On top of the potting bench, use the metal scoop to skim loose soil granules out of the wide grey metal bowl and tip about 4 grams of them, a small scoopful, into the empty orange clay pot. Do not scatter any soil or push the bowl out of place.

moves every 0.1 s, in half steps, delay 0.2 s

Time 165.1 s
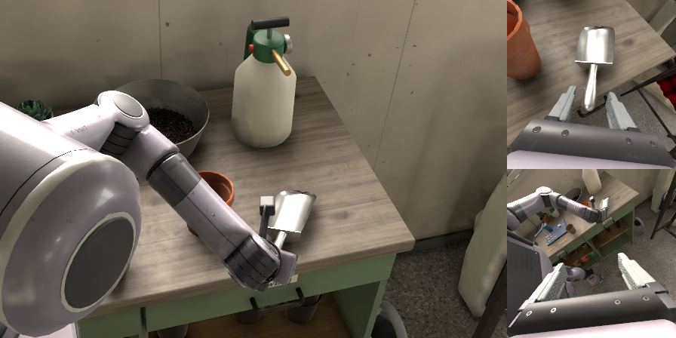C543 R521659335481565574596528500094e528676246 L525741448523572566595500468057e460675454

hold
hold
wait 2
L500500500500500500460
L500500500500500500460
L500500500500500500460
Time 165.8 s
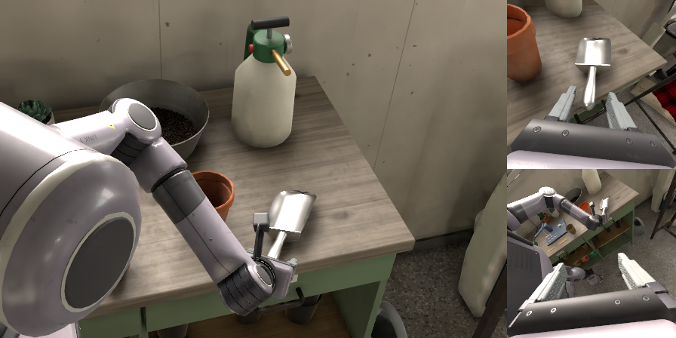C543 R521659335481565574596528500094e528676246 L525741448526561575595500468057e464676451

hold
hold
L500500500500500500470
hold
hold
hold
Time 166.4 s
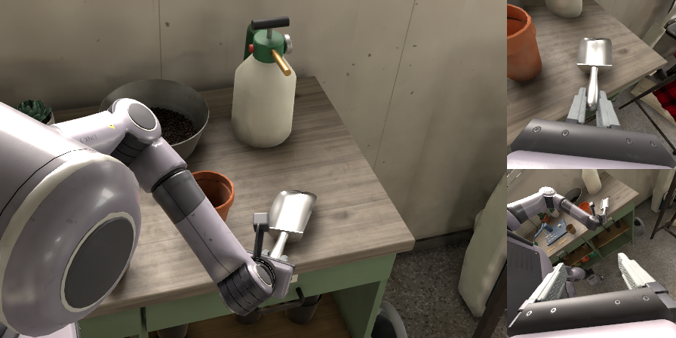C543 R521659335481565574596528500094e528676246 L525741448525561575595500468022e464676451

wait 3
L499484502e502482507
L496466505499502502500e497472514
L491444514497502501500e482462525
L479436522497504503500
L467432535493506506500
